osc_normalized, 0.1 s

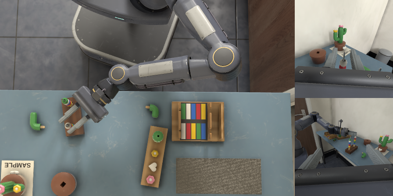R 356 -316 277, 34 93 -11, 94 -33 11, 110. L 606 58 161, 86 -49 -11, -50 -87 0, 31. Base. Camera 604 321 1434, -12 -5 -99, -34 94 0

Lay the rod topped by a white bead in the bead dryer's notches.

[0.000, 0.000, 0.000, 0.000, 0.000, 0.000, -1.00, 0.002, 0.001, 0.004, -0.012, -0.023, -0.003, 0.43, 0.000, 0.000, 0.000]
